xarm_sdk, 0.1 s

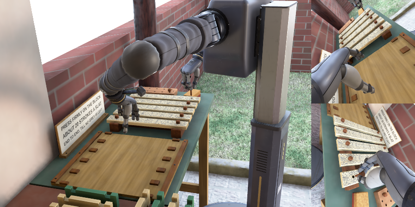R 321 -176 99, 0 0 -100, 38 93 0, 8, tips 16 35 124, 23 54 124, 6 60 125, -10 43 56, -22 42 51. L 320 312 120, 0 0 -100, -28 96 0, 90, tips 15 6 124, 24 -99 126, 7 -99 125, -10 -40 66, -21 -39 60. Base. Camera -424 1211 691, 52 -76 -39, -83 -55 -5
right.set_servo_cartesian([321.2, -176.4, 99.1, 179.9, -0.2, 157.8])
right.set_gripper_position(67)
right.move_thumb(15.5, 34.6, 123.7)
right.move_index(23.4, 54.5, 124.3)
right.move_middle(5.6, 59.8, 125.0)
right.move_ring(-10.1, 42.6, 56.0)
right.move_little(-22.0, 42.2, 50.6)
left.set_servo_cartesian([320.1, 312.0, 119.7, -179.7, 0.2, -163.7])
left.set_gripper_position(796)
left.move_thumb(14.8, 5.7, 124.4)
left.move_index(24.1, -99.2, 125.8)
left.move_middle(6.6, -99.3, 125.1)
left.move_ring(-9.7, -40.2, 66.0)
left.move_little(-21.4, -39.2, 59.7)
base.move(0.0, 0.0, 0.0)

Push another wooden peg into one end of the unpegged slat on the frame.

right.set_servo_cartesian([320.0, -177.0, 91.0, 179.9, -0.2, 157.8])
right.set_gripper_position(0)
right.move_thumb(16.5, 53.1, 116.7)
right.move_index(21.8, 47.8, 121.6)
right.move_middle(5.5, 47.6, 119.1)
right.move_ring(-10.2, 42.9, 56.0)
right.move_little(-21.6, 42.2, 50.5)
left.set_servo_cartesian([320.4, 312.0, 119.5, -179.7, 0.1, -163.7])
left.move_thumb(14.8, 5.7, 124.5)
left.move_index(24.0, -99.1, 125.8)
left.move_middle(6.5, -99.3, 125.0)
left.move_ring(-9.8, -40.3, 65.9)
left.move_little(-21.2, -39.7, 59.0)
